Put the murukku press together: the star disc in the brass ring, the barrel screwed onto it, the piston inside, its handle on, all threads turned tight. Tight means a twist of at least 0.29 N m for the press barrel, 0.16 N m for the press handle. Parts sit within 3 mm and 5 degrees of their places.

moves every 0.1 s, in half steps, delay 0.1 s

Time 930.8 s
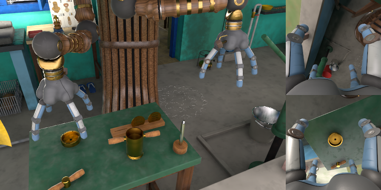C533 R430629408500600500577500436195t500390679i611500678m500609679r390500678e434579510 L589606461507599488400506494195t500610679i610500679m500390679r390500679e481543484

hold
Re483500494
hold
Re481500494
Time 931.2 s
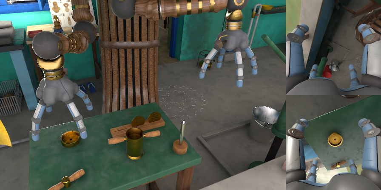C533 R430629408500600500577500436195t500390679i611500678m500609679r390500678e430580510 L589606461507599488400506494195t500610679i610500679m500390679r390500679e481543484

hold
Re483500494
Re481500494
Re481498494
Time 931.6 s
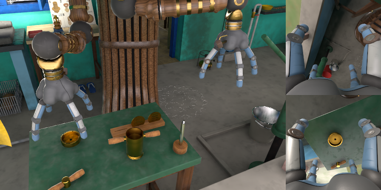C533 R430629408500600500577500436195t500390679i611500678m500609679r390500678e426580510 L589606461507599488400506494195t500610679i610500679m500390679r390500679e481543484

hold
Re485498495
hold
R500498502e483500494
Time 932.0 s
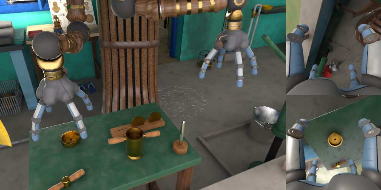C533 R430629408500600500577500436195t500390679i611500678m500609679r390500678e423580510 L589606461507599488400506494195t500610679i610500679m500390679r390500679e481543484

Re479500493
hold
Re483496492
hold
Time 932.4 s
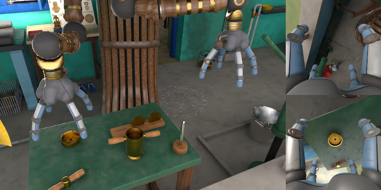C533 R430629408500600500577500436195t500390679i611500678m500609679r390500678e420580509 L589606461507599488400506494195t500610679i610500679m500390679r390500679e481543484

Re481498494
hold
Re479496491
hold
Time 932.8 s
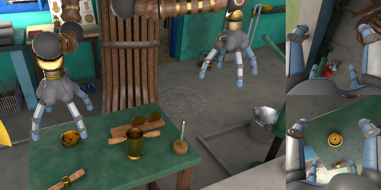C533 R430629408500600500577500436195t500390679i611500678m500609679r390500678e416580509 L589606461507599488400506494195t500610679i610500679m500390679r390500679e481543484

Re479496491
Re476496490
Re476496490
Re477496491
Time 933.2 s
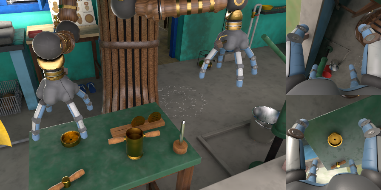C533 R430629408500600500577500436195t500390679i611500678m500609679r390500678e411580508 L589606461507599488400506494195t500610679i610500679m500390679r390500679e481543484

Re477494491
Re477494491
Re476494490
Re474492488
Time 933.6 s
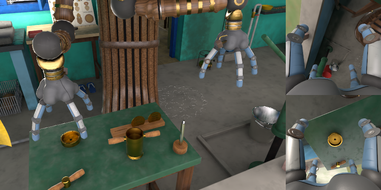C533 R430629408500600500577500436195t500390679i611500678m500609679r390500678e407579508 L589606461507599488400506494195t500610679i610500679m500390679r390500679e481543484

Re472492488
R503496503t500503500i496500501m500498500r503500501e472492486
R523478497500498500500t500508500i491500501m500492500r509500501e481488475
R548460488500494500500t500511500i487500501m500488500r513500501
